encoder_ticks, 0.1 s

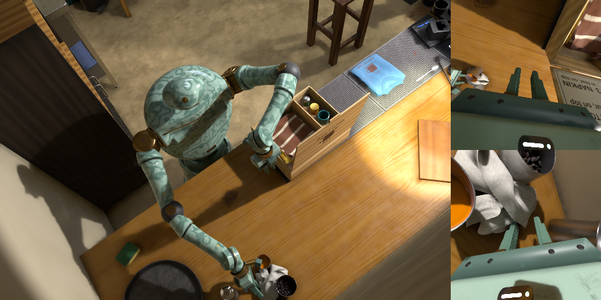R joints 94 20 -91 40 -120 44 -59, 825 -242 33, 69 6 -72, 70 -27 66, 34. L joints 143 24 -109 97 -94 97 -142, 519 89 249, 18 1 -98, 0 100 0, 22. Torso joints 218. Base. Camera 1007 -249 1650, -43 16 -89, 60 79 -15
3117,2279,1011,2499,678,2551,1380,34,3670,2316,807,3156,973,3153,432,22,218,0,0,2048

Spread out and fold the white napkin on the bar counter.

3112,2232,1032,2405,722,2543,1307,34,3670,2317,807,3156,974,3153,432,22,218,0,0,2048
